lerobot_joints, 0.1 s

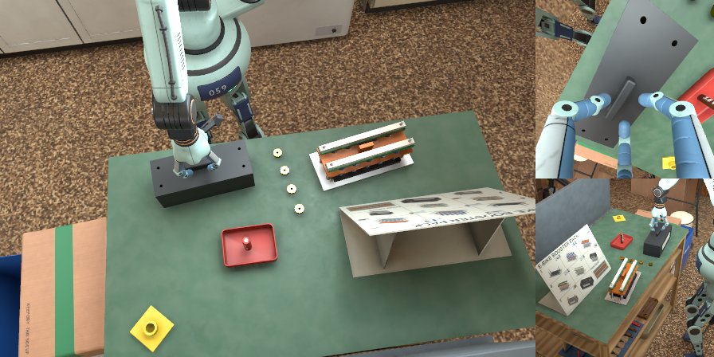R joints 28 21 124 4 32 -15, 352 -187 129, 0 0 -100, 96 -28 0, 46, tips 0 -31 147, 27 16 146, -27 15 147. Torso joints 321. Base. Camera 850 -241 1097, -35 18 -92, 51 86 -3
{"j1.pos": 28.1, "j2.pos": 20.8, "j3.pos": 123.8, "j4.pos": 4.2, "j5.pos": 31.9, "j6.pos": -15.0, "grip.pos": 32, "thumb_x.pos": 0.0, "thumb_y.pos": -31.0, "thumb_z.pos": 146.6, "index_x.pos": 26.9, "index_y.pos": 15.6, "index_z.pos": 146.4, "middle_x.pos": -26.8, "middle_y.pos": 15.2, "middle_z.pos": 146.6, "t1.pos": 320.5, "forward.pos": 0.0, "left.pos": 0.0, "turn_left.pos": 0.0}

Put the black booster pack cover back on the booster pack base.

{"j1.pos": 28.0, "j2.pos": 22.8, "j3.pos": 124.3, "j4.pos": 4.5, "j5.pos": 29.3, "j6.pos": -15.3, "grip.pos": 33, "thumb_x.pos": 0.0, "thumb_y.pos": -31.3, "thumb_z.pos": 146.7, "index_x.pos": 27.2, "index_y.pos": 15.9, "index_z.pos": 146.5, "middle_x.pos": -27.2, "middle_y.pos": 15.2, "middle_z.pos": 146.6, "t1.pos": 320.5, "forward.pos": 0.0, "left.pos": 0.2, "turn_left.pos": 0.0}
